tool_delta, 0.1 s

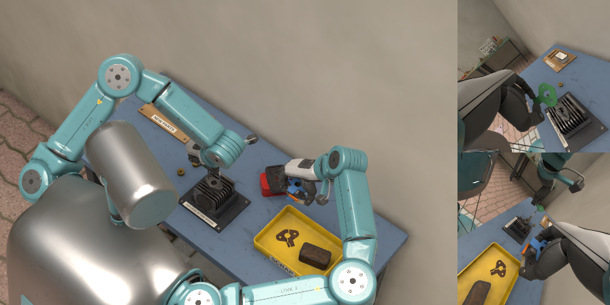R 178 1487 1067, -1 100 0, -76 -1 65, 49, tips 15 14 125, 21 78 126, 5 78 125. L -45 1502 1157, 7 99 8, 73 0 -68, 5, tips 18 -32 107, 19 -60 108, 7 -44 65. Base. Camera 1680, 1 78 63, 100 -1 0

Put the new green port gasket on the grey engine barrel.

R500501500500500500485t501511499i499493499m500497499 L497506505499500497495t501497499i501503498m500500500 B500500500
